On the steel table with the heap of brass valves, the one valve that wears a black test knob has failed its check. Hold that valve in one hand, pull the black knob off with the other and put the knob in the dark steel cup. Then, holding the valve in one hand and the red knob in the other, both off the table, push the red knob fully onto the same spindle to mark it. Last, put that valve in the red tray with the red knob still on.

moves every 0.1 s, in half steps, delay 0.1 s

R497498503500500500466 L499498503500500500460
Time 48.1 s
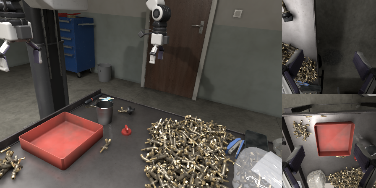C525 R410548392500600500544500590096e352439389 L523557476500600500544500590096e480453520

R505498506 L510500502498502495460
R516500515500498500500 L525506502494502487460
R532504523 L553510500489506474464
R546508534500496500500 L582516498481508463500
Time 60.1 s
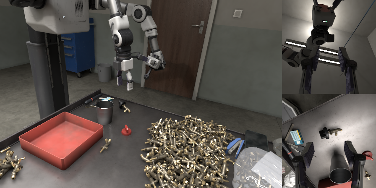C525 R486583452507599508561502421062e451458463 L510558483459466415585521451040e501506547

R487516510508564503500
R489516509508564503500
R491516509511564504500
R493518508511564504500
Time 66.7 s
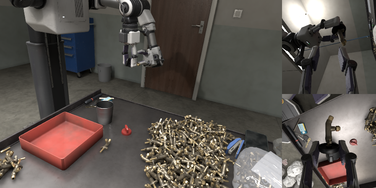C525 R492551450502600502576500435039e441437472 L505552470458471414521589460040e496497538

R509460496496462502500 L491492491512508521500
R505472498498474501500 L495494494508506514500
R502486499498486501500
L497498499502500504500
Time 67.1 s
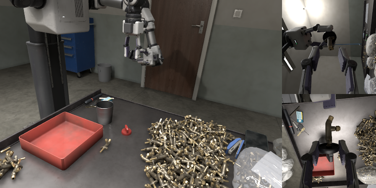C525 R494544449501600500590499456039e440435473 L504551468458472414506594467040e496496537

hold
hold
hold
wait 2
R498498501
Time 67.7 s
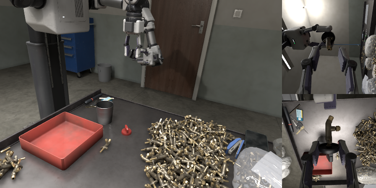C525 R494544449501600500590499456039e440435473 L504551468458472414506594467040e496496537

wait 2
L497498499502502505500
L497496497505504511500
L495494494509508520500
L493492490512510527500
L492492488517514534500
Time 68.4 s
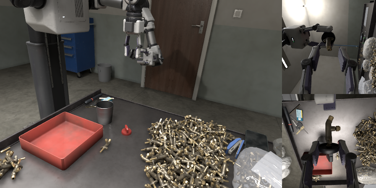C525 R494544449501600500590499456039e440435473 L503550467458472414496596471040e495496536

L491492484517514534500
L487488475515510528500
L481486467509506520500
R498498501 L479484463
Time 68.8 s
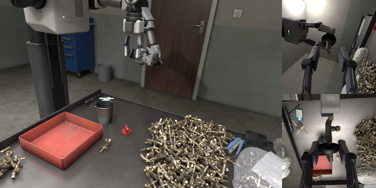C525 R494544449501600500590499456039e440435473 L502549463457472414474595483040e493495533

L480486465502502504500
L486488473
L488492483
hold
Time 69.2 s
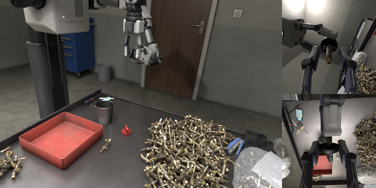C525 R494544449501600500590499456039e440435473 L498547457456472414471594484040e490494529

hold
hold
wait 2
L498498501500500500460
hold
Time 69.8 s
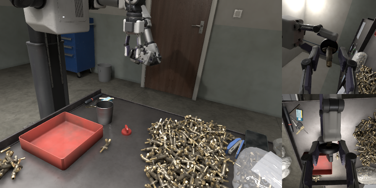C525 R494544449501600500590499456039e440435473 L498546456457472414471594484040e490494529

hold
hold
hold
hold
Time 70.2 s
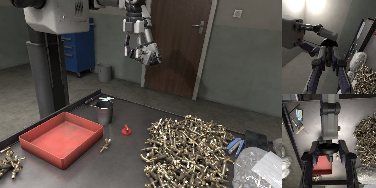C525 R494544449501600500590499456039e440435473 L498546456457472414471594484010e490494529

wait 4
R498498501500500500513
hold
hold
hold
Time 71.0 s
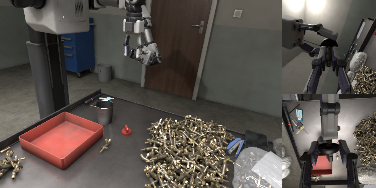C525 R494543448500600500590499456053e440435473 L498546456457472414471594484010e490494529

hold
hold
R497498503502500499500 L498498501495496489500
R496498502504500498500 L498498501486492473500
R497498499507500497500 L496498502478486455500
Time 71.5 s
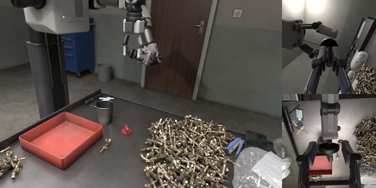C525 R494543449501600501590500456052e440435473 L498546456457472414478596480010e490494529

R497498499509500496500 L496498502474482446500
R497498499512500492500 L498498501470480439500
R495498498516500491500 L498498501468478433500
R494498496518500492500 L496498502464478429500
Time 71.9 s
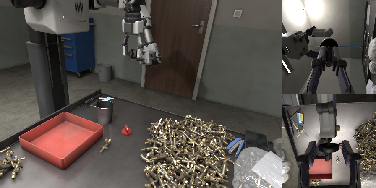C525 R494543448505600508590499456052e439434468 L498547456457472414519590461010e490494529

R496496495522500490500 L496498502461476423500
R496496495524500489500 L498498501459474420500
R494496496526500489500 L499498503460472417500
R494498496526500489500 L499496503460472415500
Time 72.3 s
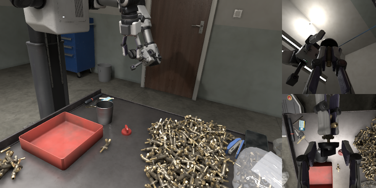C525 R493543447512597523590500456052e436434459 L498547456457472414566555449010e490494529

R494496496525500487500 L496496502458472411500
R496496495523502488500 L498498501456472412500
R496494495524502489500 L498498501455472410500
R496496495524500489500 L499498503456472412500
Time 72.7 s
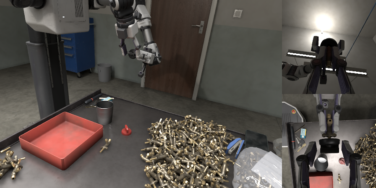C525 R492543446520590538589499455052e433435449 L498547456457472414590494456010e490494529

R496496495526500489500 L497498503456472412500
R494496496523500488500 L497498503458472416500
R494496496522502490500 L497498503459474418500
R495496498520500491500 L499496503459474420500
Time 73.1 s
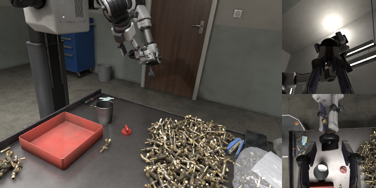C525 R492542444526581552589500455052e430438439 L498547456457472414575436483010e490494529

R497496499518500492500 L499498503464476424500
R497496499514500492500 L499498503466476430500
R497496499510500493500 L499498503468478433500
R496496502509500496500 L497496503468480440500
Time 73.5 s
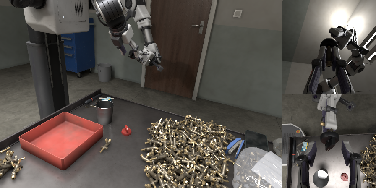C525 R491542444530574560589500455052e429440434 L498547456457473414537408511010e490494529

R498498501507500497500 L497498503472484447500
L499498503480488461500
L499498503490494478500
R497498503
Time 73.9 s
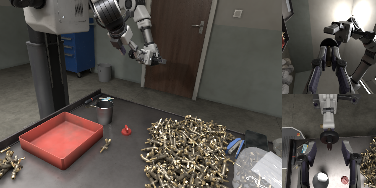C525 R491542443531572562589500455052e429441432 L498547456456472414509404526010e490494529

hold
hold
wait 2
R500498504
L500498504
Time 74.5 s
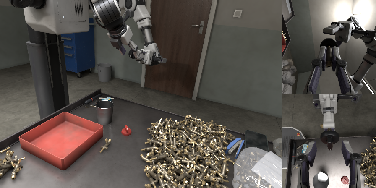C525 R491542443531572562589500455052e429441432 L498546456456473414509404526010e490494529

hold
hold
hold
R502498504499500498460
R503498503498500496460
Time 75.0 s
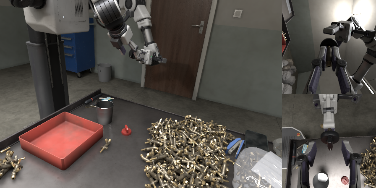C525 R491542444531572562589500455052e429441433 L498547456456473414509404526010e490494529

R503498503498500496460
R501498502499500498465
hold
hold
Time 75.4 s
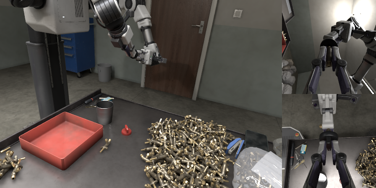C525 R492542444533572562589498455010e429441433 L498547456456473414509404526010e490494529

R497498497
R494496492
R489494485
R486490478 L501498508
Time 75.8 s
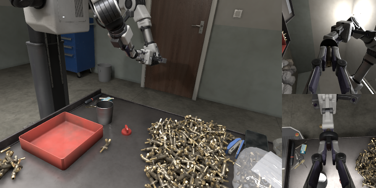C525 R492542443533571562589498455010e428442432 L498546456456473414509404526010e489493529

R484488470 L507502521
R483484466 L514506535
R482488471 L519508546
R482488471 L525512557
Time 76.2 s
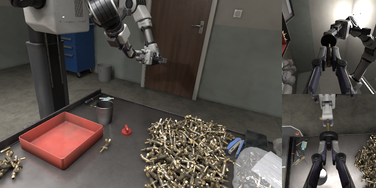C525 R489540437533571562589498455010e424441427 L500547459456473414509404526010e492494532

R482488469498500501500 L526512558
R481492467495500504500 L522510549
R471516465486504513500 L515506537
R465544465475508522500 L510502526
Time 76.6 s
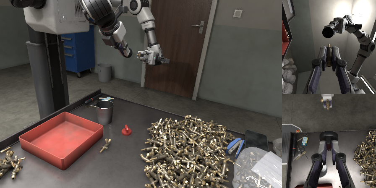C525 R485539430532573560589499455010e419441422 L505550469456473414509404526010e497496538

R461572476465512529500 L505500515
R462588484458514534500
R464598492453516537500
R465598491452518535500
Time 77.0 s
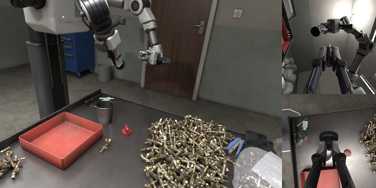C525 R478553425520589541585505448010e424442426 L506550472456473414509404526010e497496539

R464598492451518533500
R464594492452518530500
R466584493455516527500 L496498502
R472572495460514523500
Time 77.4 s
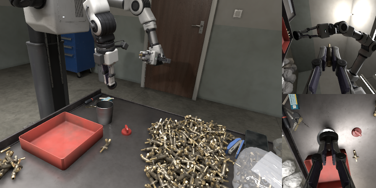C525 R471571423502599511577505436010e436449435 L506550472456473414509404526010e497496539

R479552496470510516500
R484536498478508510500
R491518500489504505500
R495506502495502502500
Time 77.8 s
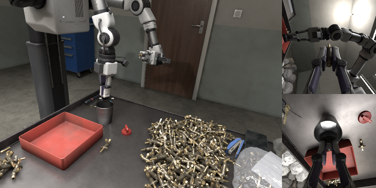C525 R468581422492599493572500431010e442455441 L506550472456472414509404526010e497496539

hold
hold
hold
R496510500
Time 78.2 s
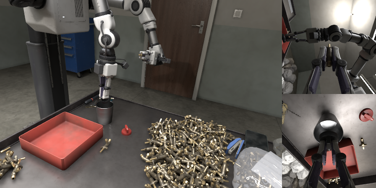C525 R468581422491599491572500430010e443455441 L506550472456472414509404526010e497496539

R493524499
R493548499
R496562500
R498570501
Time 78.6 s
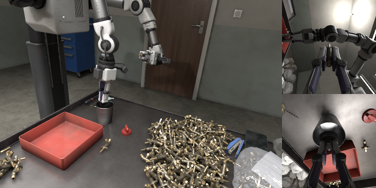C525 R467590422491599492572501430010e445462440 L506550472456473414509404526010e497496539

R498566501499498498500
R497558503
R497546503
R497532503
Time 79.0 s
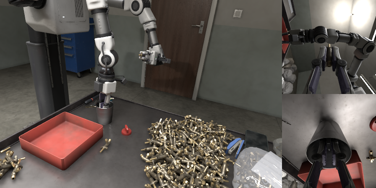C525 R467601422491599491572500431010e447473438 L506550472456473414509404526010e497496539

R498520501
R498510501
hold
hold
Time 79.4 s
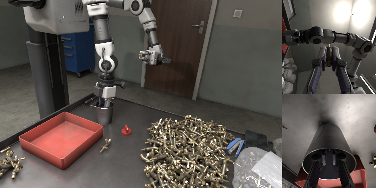C525 R467604422492599491572500431010e448476438 L506550472456472414509404526010e497496539

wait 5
R498500501500500500510
R498500501500500500506
hold
hold
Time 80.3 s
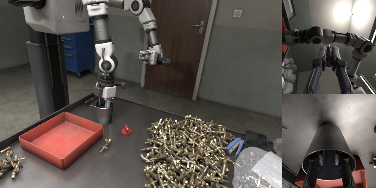C525 R467605422492599491573500431016e448476438 L506550472456473414509404526010e497496539

hold
hold
R498488501
R498472501
R496448502
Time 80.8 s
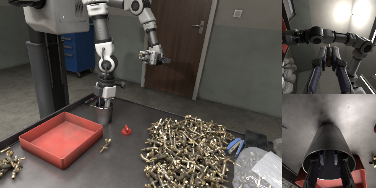C525 R467603422492599491572500431016e448474438 L506550472456472414509404526010e497496539

R496422502
R502402499500498500500
R508390494497490499500
R520410487493478499500
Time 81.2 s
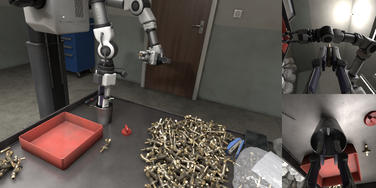C525 R468586421493599491574499433016e444459440 L506550472456472414509404526010e497496539

R538448476486460498500
R550490471480448500500
R556520468478442499500
R552538470477444502500
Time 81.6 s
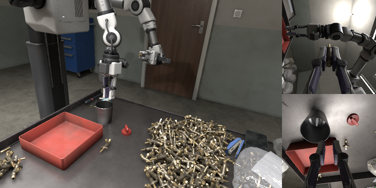C525 R476581416498598478591493458016e445457443 L506550472456473414509404526010e497496539

R549546472475444503500
R547546472474444505500
R545544473472444506500
R543542474472448506500
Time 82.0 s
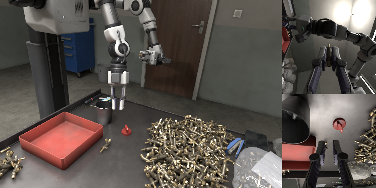C525 R485590410505593464600493496016e449469445 L506550472456473414509404526010e497496539

R538540478475454507500
R532532483481464506500
R523522488485474505500
R512512492490484502500
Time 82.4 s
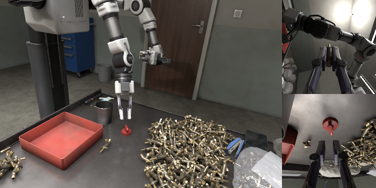C525 R492596406511588454598499521016e452478446 L506550472456473414509404526010e497496539

R504504498494492501500
hold
hold
hold
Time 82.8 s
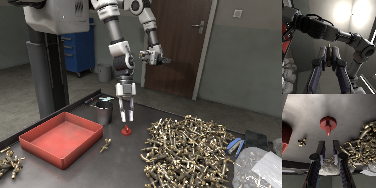C525 R493597405513587452597500525016e452480446 L506550472456472414509404526010e497496539

R496506502500500500510
R496514502
R496526502
R496534502500498500500
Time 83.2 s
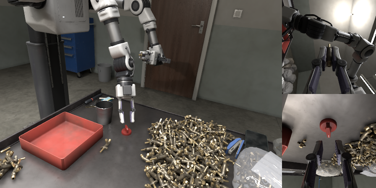C525 R493600405512587452597500525026e452482446 L506550472456473414509404526010e497496539

R495536502
R496530502
R496522502
R496514502
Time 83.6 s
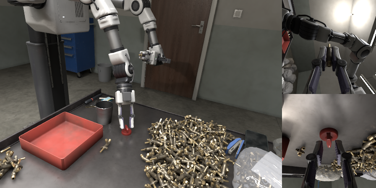C525 R493606405513587452597500526026e453488445 L506550472456473414509404526010e497496539

R496506502
hold
hold
hold
R496498502499500498474
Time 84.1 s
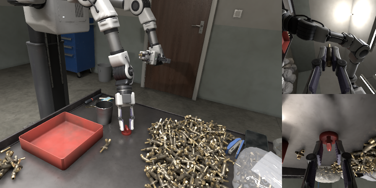C525 R493607405513587452597500526026e453490445 L506550472456472414509404526010e497496539

hold
R496498502500500500500
hold
hold
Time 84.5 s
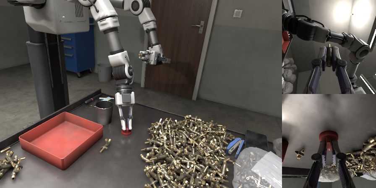C525 R493607405513587452597500526010e453489445 L506550472456472414509404526010e497496539

hold
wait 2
R496492502
R496476502
R497450503504502498500
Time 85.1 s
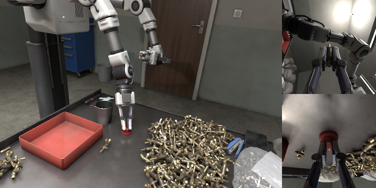C525 R493606405513587452597500526010e453488445 L506550472456472414509404526010e497496539

R494424507511504495500
R492410510524510489500
R489410518539516485500
R488420523545518482500
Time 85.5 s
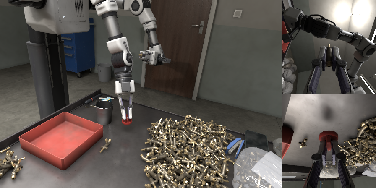C525 R492591407516592463598491519010e449471443 L506550472456472414509404526010e497496539

R488434523541516484500
R488446521534514489500
R488450523533512490500
R487446525535514491500
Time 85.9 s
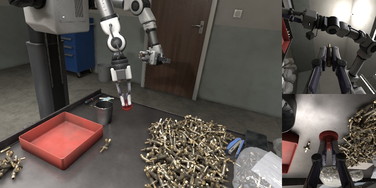C525 R491579411522596484598479506010e442459438 L506550472456472414509404526010e497496539

R488440527540514491500
R487432530544516491500
R489424534551518492500
R488416536557520494500
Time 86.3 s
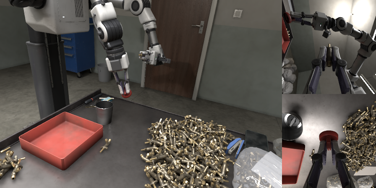C525 R488567416527596508596474489010e434449432 L506550472456472414509404526010e497496539

R487414539558520498500
R486414537559520500500 L497496497
R486414537558520502500 L492494486
R488416541557518505500 L483490472
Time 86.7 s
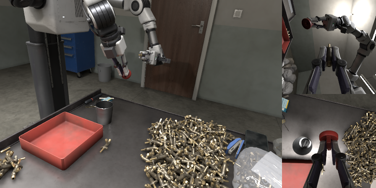C525 R486551423531587539592481467010e424443425 L505550470456472414509404526010e497496538

R491422548555514506500 L475486454
R499440555546510505500 L470484448
R511464559530506504500 L473484449
R517488556517504503500 L477486460
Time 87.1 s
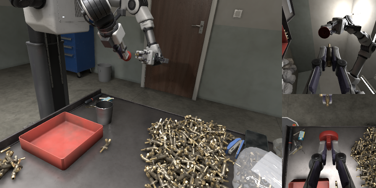C525 R486540432533573560590496456010e421441424 L500548461456473414509404526010e492494532

R517502547 L483490472
R511504530 L489494485
L493496494
hold
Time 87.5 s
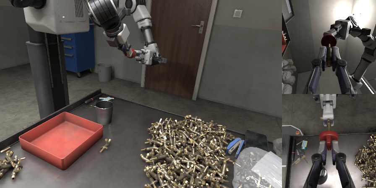C525 R489540438532572562590498455010e425441428 L498547456456472414509404526010e490494529

hold
hold
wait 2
R500498504
hold
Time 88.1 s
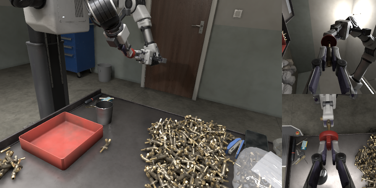C525 R489540438532572562590498455010e425441428 L498547456456473414509404526010e490494529

R500496504
hold
hold
hold
